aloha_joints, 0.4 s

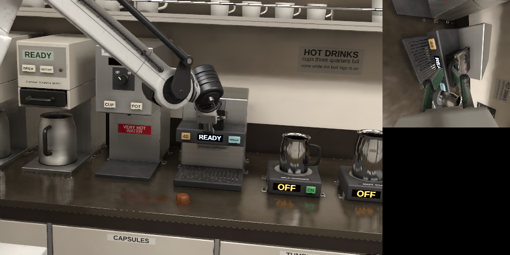R joints 52 25 129 47 61 25, 604 -482 191, 80 0 -60, 60 0 80, 15. Torso joints 336. Camera -783 -605 534, 96 12 -24, 14 -99 4
[0.911, 0.438, 2.244, 0.817, 1.063, 0.431, 0.12, 0.336]

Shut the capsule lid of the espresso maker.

[0.918, 0.408, 2.215, 0.812, 1.067, 0.426, 0.09, 0.336]
